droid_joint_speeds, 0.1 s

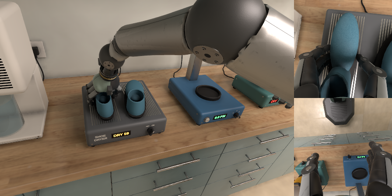R joints 133 8 -93 118 -70 39 116, 334 44 235, 0 0 -100, 0 100 0, 126, tips 0 -75 145, 23 74 147, 0 74 147, -23 74 147. L joints -46 128 11 70 -32 22 -153, 651 640 109, 44 12 -89, 8 -99 -9, 62, tips 0 45 145, 23 -37 147, 0 -35 147, -23 -43 147. Torso joints 742. Camera 48 692 525, 76 -31 -57, -32 -94 8

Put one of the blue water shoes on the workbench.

[0.00, 0.00, 0.00, 0.00, 0.00, 0.00, 0.00, 0.00, 0.000, 0.000, 0.000, 0.000, 0.000, 0.000, 0.000, 0.000, 0.000, 0.000, 0.000, 0.000, 0.00, 0.00, 0.00, 0.00, 0.00, 0.00, 0.00, 0.63, 0.000, 0.000, 0.000, 0.000, 0.000, 0.000, 0.000, 0.000, 0.000, 0.000, 0.000, 0.000, 0.000]
